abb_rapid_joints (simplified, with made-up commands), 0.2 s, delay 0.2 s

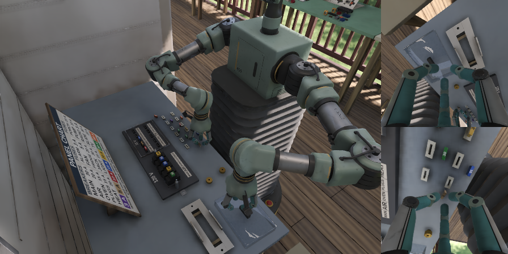R joints 72 12 -99 121 -145 107 83, 316 9 40, -1 0 -100, -99 11 1, 20, tips 0 -18 146, 16 9 146, -15 9 146. L joints 87 74 -89 116 -126 107 12, 403 398 160, 0 0 -100, 100 7 0, 27, tips 0 22 147, 19 -11 147, -19 -11 147. Torso joints 387. Base. Camera 726 704 901, -33 -64 -69, -89 46 -1
T_ROB_R: MoveAbsJ [72.4,11.8,-99.0,120.9,-145.2,106.9,83.2], v10, fine, tool0;
T_ROB_R: g_MoveTo 20.0;
T_ROB_R: Set_thumb [0.0,-18.3,146.5];
T_ROB_R: Set_index [15.6,8.7,146.4];
T_ROB_R: Set_middle [-15.3,9.0,146.5];
T_ROB_L: MoveAbsJ [87.3,73.7,-89.1,115.6,-125.9,107.3,11.7], v10, fine, tool0;
T_ROB_L: g_MoveTo 27.4;
T_ROB_L: Set_thumb [0.0,21.9,146.5];
T_ROB_L: Set_index [19.1,-10.5,147.0];
T_ROB_L: Set_middle [-18.6,-10.6,146.8];
Set_torso [387.2];
Set_base [0.0,0.0,0.0];

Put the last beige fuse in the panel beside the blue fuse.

T_ROB_R: MoveAbsJ [71.3,11.8,-99.7,120.1,-146.2,106.3,83.5], v30, fine, tool0;
T_ROB_R: g_MoveTo 19.8;
T_ROB_R: Set_index [15.2,8.9,145.9];
T_ROB_R: Set_middle [-15.1,8.8,146.0];
T_ROB_L: g_MoveTo 27.3;
T_ROB_L: Set_thumb [0.0,22.0,146.5];
T_ROB_L: Set_index [19.0,-10.5,147.0];
T_ROB_L: Set_middle [-18.5,-10.6,146.9];
Set_base [0.0,0.1,0.0];
